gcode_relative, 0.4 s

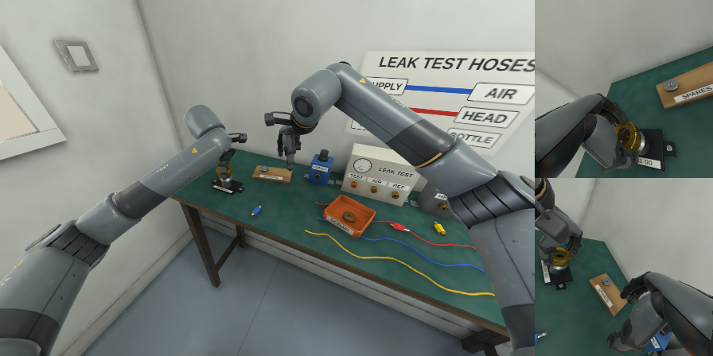R 615 -42 145, 0 1 -100, 99 17 0, 64, tips 17 6 124, 27 86 125, 6 87 125, -13 40 67. L 654 165 76, 0 0 -100, -98 -18 0, 46, tips 17 -14 124, 26 -76 125, 6 -76 125, -14 -43 57. Base. Head 2 36. Camera 138 3 416, 81 2 -59, 3 -100 0

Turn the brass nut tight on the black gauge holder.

T1 G91 G1 X0.0 Y0.0 Z0.0 A0.0 B0.0 C0.0 S63.8
T2 G91 G1 X0.5 Y-0.5 Z-13.1 A0.0 B-0.2 C-1.0 S30.4
